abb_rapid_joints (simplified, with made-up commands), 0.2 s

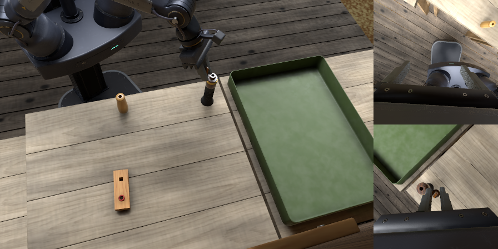R joints -45 58 -17 52 -6 58 10, 606 144 197, 38 19 -90, 44 -90 0, 17. L joints -18 -2 9 90 -18 101 25, 325 193 356, 0 0 -100, 0 -100 0, 110. Torso joints 532. Base. Camera 968 -290 904, -33 34 -88, 64 77 6
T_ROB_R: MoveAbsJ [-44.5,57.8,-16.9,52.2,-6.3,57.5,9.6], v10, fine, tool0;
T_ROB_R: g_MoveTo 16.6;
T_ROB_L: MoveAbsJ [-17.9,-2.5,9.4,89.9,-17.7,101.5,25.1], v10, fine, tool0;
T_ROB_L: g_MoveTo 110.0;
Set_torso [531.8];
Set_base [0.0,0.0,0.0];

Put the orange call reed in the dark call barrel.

T_ROB_R: MoveAbsJ [-45.8,61.7,-16.0,45.6,-6.1,61.1,10.2], v200, fine, tool0;
T_ROB_R: g_MoveTo 0.5;
